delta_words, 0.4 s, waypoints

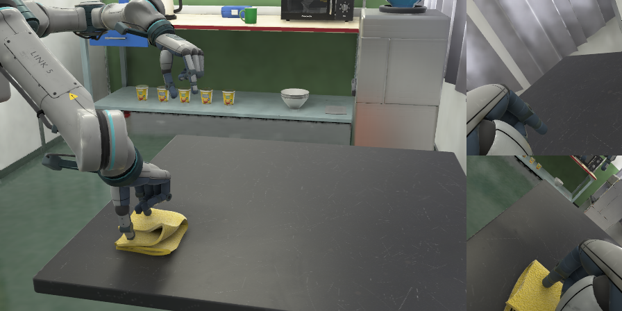R -158 401 783, 3 99 10, 26 -11 96, 32, tips 15 13 122, 15 83 123, 6 36 87, -9 32 78, -18 33 70. L -109 264 1127, 11 95 -29, -79 26 56, 26, tips 15 -17 122, 15 -79 123, 6 -37 87, -9 -32 79, -18 -32 71. Camera 436, 0 35 94, 100 0 0

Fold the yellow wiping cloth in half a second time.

R left 1 down 10 away 1 tipnear 1t500500500i499500500m500500500r500500499l500500501 L down 1 near 1 open 1t500500500i500500500m500501499r500500499l501499501
